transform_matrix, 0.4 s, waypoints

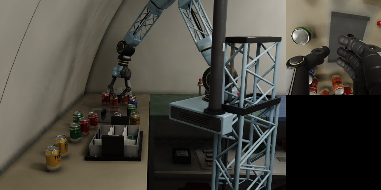R 615 209 990, 3 21 -98, 65 74 18, 16, tips 0 -21 176, 30 18 178, 0 18 178, -30 19 178. Base. Camera -753 1198 1362, 74 -64 -22, -65 -76 0
matrix: -0.757 0.653 0.035 0.615 0.644 0.737 0.205 0.209 0.108 0.177 -0.978 0.990; gripper: 0.016; thumb: 0.000 -0.021 0.176; index: 0.030 0.018 0.178; middle: 0.000 0.018 0.178; ring: -0.030 0.019 0.178
base: 0.000 0.000 0.000

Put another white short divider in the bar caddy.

matrix: -0.387 0.912 0.134 0.737 0.915 0.362 0.177 0.117 0.113 0.191 -0.975 0.984; ring: -0.030 0.018 0.178
